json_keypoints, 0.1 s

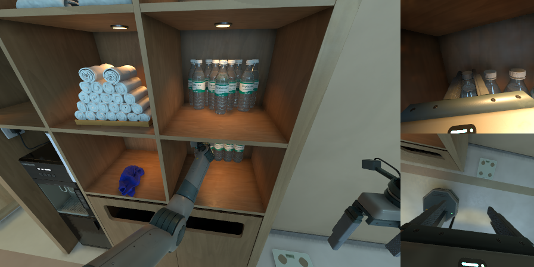R 383 -385 1073, 0 0 -100, 0 -100 0, 128. L 975 97 1084, 97 22 3, 22 -97 0, 31. Base. Head 6 29. Camera 147 6 1507, 87 9 -48, 10 -99 0
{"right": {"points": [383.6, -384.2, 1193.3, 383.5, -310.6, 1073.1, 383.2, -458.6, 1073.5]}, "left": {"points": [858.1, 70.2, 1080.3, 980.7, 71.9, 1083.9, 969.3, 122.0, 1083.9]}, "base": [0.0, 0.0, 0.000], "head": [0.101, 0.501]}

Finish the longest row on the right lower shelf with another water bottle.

{"right": {"points": [383.0, -384.1, 1193.6, 383.0, -310.4, 1073.4, 382.7, -458.4, 1073.8]}, "left": {"points": [863.6, 69.6, 1079.0, 985.5, 74.5, 1082.7, 975.7, 117.9, 1082.2]}}
